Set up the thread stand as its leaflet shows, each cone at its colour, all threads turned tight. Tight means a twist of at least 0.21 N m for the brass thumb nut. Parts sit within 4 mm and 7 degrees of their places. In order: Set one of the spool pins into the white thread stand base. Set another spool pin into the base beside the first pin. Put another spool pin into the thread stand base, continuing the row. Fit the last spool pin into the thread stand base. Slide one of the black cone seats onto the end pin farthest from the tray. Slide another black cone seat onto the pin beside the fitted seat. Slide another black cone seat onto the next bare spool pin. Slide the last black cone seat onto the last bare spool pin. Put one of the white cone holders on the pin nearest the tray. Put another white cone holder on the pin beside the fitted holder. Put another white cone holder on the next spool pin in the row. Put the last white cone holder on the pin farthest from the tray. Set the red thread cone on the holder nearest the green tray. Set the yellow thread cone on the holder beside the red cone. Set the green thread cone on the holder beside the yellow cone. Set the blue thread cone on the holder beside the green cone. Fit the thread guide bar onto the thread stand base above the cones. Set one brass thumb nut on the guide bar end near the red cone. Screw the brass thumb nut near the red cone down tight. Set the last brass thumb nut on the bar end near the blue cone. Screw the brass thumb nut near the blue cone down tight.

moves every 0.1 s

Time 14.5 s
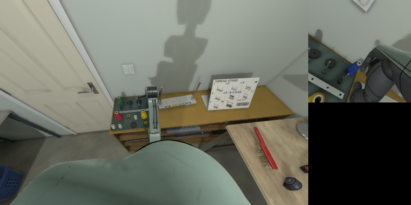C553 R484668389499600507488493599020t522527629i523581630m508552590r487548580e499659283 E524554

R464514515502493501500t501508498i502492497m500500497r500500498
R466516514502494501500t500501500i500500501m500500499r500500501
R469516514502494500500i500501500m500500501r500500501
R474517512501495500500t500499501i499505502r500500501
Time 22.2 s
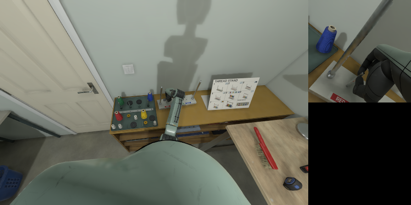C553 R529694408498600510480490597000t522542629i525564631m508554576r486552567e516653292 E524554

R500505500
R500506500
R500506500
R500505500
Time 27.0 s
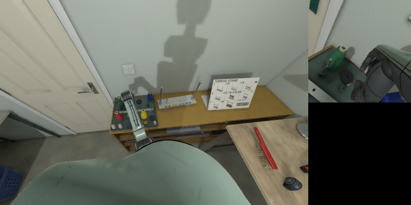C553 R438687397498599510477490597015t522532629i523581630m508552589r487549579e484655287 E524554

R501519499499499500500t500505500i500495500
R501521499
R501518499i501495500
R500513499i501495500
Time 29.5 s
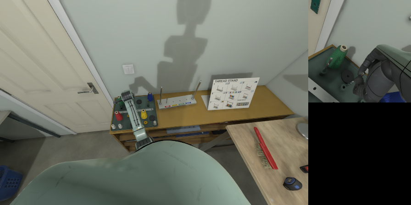C553 R438687396498600509476491597000t522542628i525564630m509553577r487550569e485655287 E524554

R512496482500501500500
R519494473
R524492466500501500500
R528491460
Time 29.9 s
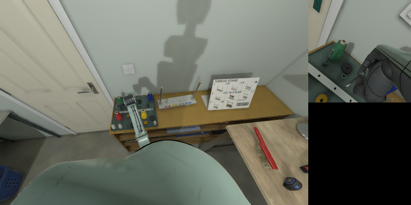C553 R446684385498600509477490597000t522542628i525564630m508554576r487551567e490660277 E524554

R530491458499502500500
R532492459
R534493461499502499500
R537493465499502499500
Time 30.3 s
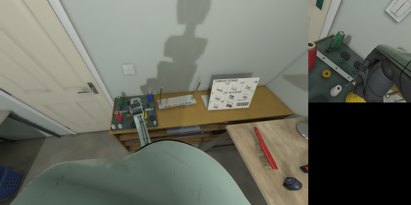C553 R460681367498600510480490597000t522542628i525564630m508554576r487551567e497664260 E524554

R541494471499502500500
R546496485499503500500
R550498499499503499500
R551499510499502499500
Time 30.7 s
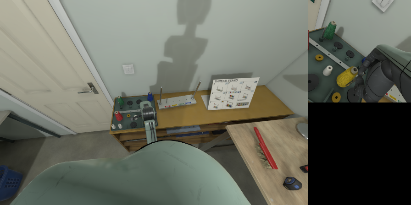C553 R480679360498600509483490598000t522542628i525564630m508554576r487551567e502665251 E524554

R550500517500502499500
R548500521500503499500
R548500522
R547500524500502500500
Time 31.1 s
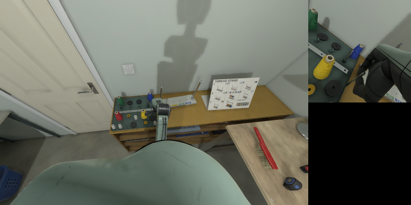C553 R502679368498600509486491599000t522542628i525564630m508554576r487551567e504665259 E524554

R546501526500503500500
R545501528
R542501530501502499500
R539501534501503499500
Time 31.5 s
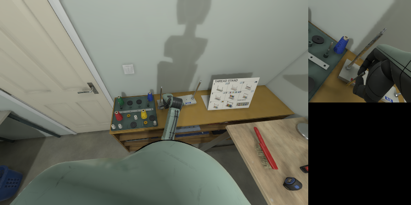C553 R522679381498600509489491599000t522542628i525564630m508554576r487551567e510662272 E524554

R537501537
R534503540500502499500
R531505541
R527508538501502499500
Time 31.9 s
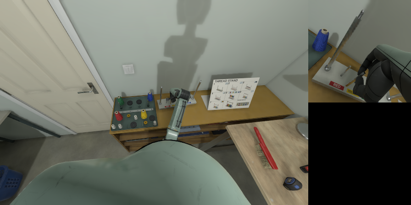C553 R538681398499600508492492599000t522542628i525564630m508554576r487551567e518655288 E524554

R523510533
R517514526
R512517518
R505517509
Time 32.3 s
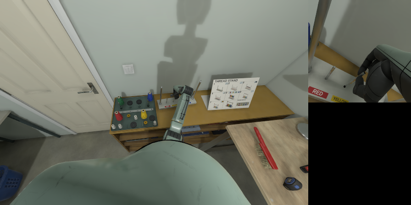C553 R546687410499600508493491599000t522542628i525564630m508554576r487551567e523649297 E524554

R500514503
R498508500
hold
hold
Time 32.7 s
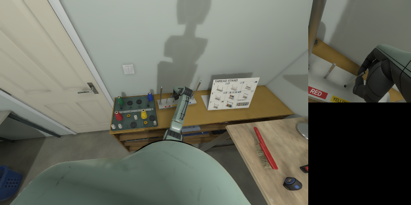C553 R547691411499600509493491599000t522542628i525564630m508554576r487551567e523650297 E524554

hold
R500501500
R500502500
R499503500
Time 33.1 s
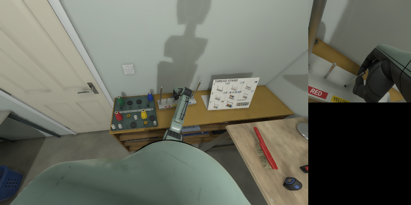C553 R547691411500600509493491599000t522542628i525564630m508554576r487551567e522650297 E524554

R499504501
R500504501
R500502500
R500502500
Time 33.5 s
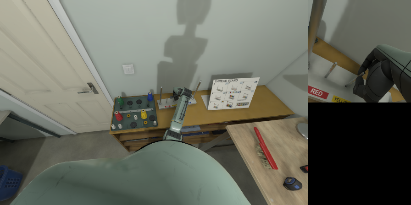C553 R546693411500600509493491599000t522542628i525564630m508554576r487551567e522650297 E524554

R500502500
R500502500
R500503500
R500505499
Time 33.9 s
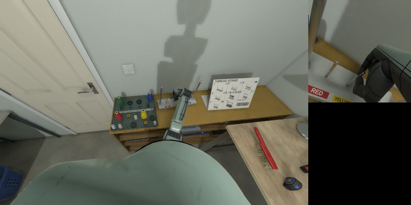C553 R546694411500600509493491599000t522542628i525564630m508554576r487551567e522650297 E524554

R500506499
R500506500
R500505500
R500505500
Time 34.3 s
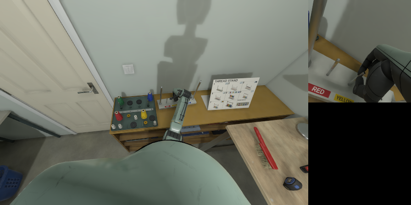C553 R546697411499600509493491599000t522542628i525564630m508554576r487551567e522650296 E524554

hold
R500501500
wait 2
Rt502504498i501496498r500501500
R500500500t500501500i500499500r500501500
R500499500t500499500i500501500r500499500
R500498500r500499500
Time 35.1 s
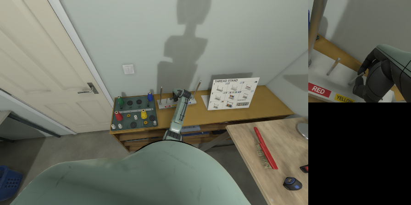C553 R546697411499600509493491599000t522541629i525565631m508554576r487551567e522650296 E524554

R500497500t500499500i500501500
R500494500t500499500
R500487500t500496500i499504500
R500480500t500492501i498511499m500499505r500499504
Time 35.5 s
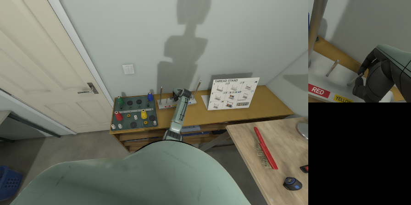C553 R546694411500600509493491599001t522540629i525567631m508554576r487551567e522650296 E524554

R497474496t500490500i498513500m500498508r500499506
R493470489t501492501i499511500m500498509r500499506
R484474476t500497499m499500507r500499507
R476480465500499500500m499501505r500499506
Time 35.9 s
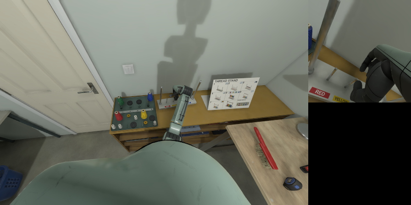C553 R543682405500600510493490599017t522530629i523580631m508552586r487549574e520652293 E524554

R471487458t500502500m500501504r500499505
R468491456499499501500
R465494458m500500501
R462496462499499501500
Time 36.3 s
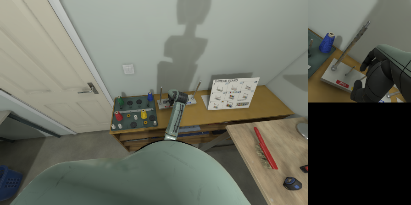C553 R529677387500599510492490599016t522532629i523581631m508552589r487548579e512660278 E524554

R458497471499498500500
R455498484
R453499502
R451500517499499501500
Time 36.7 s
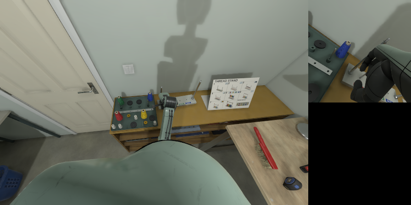C553 R510676380500600510491490599015t522532629i523581631m508552589r487548579e506663270 E524554

R453501528
R457503533
R462506534500499501500
R469510532
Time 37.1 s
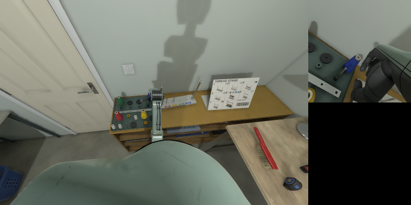C553 R490677393499600509490491599015t522532629i523581631m508552589r487548579e501659281 E524554

R477515525
R485519517
R493519508
R499515502
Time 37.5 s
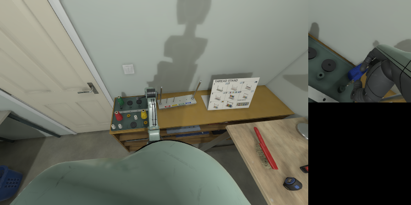C553 R483685401499600509489491599015t522532629i523581631m508552589r487548579e499657285 E524554

R501509500
hold
hold
R501510500t500501500i500498500
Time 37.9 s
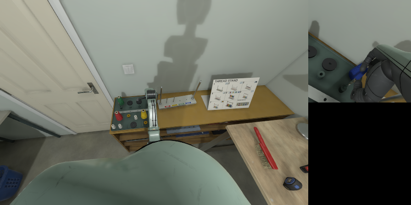C553 R483687401499600509489491599015t522532629i523581631m508552589r487548579e499658285 E524554

R501518500500499499500t500505500i500495500
R501520499
R500518499i501495500
R500514500i501495500
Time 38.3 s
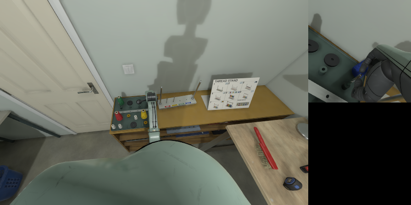C553 R483695401499600509488491599009t522536629i524576631m508552589r487548579e499659283 E524554

R500508500t500501500i501495500
R500504500t500502500i500495500
Rt500503500i500495500
R500500500i500495500
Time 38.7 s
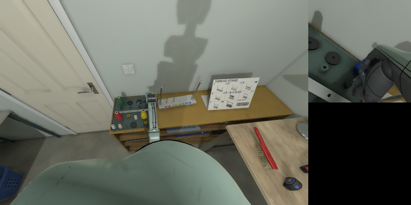C553 R483698401499600509488491599004t522538629i524570631m508552589r487548579e499659282 E524554

Rt500504500i501495500
Rt500504500i501495500
Rt500505500i501495500
R500497500t500501499i500499499
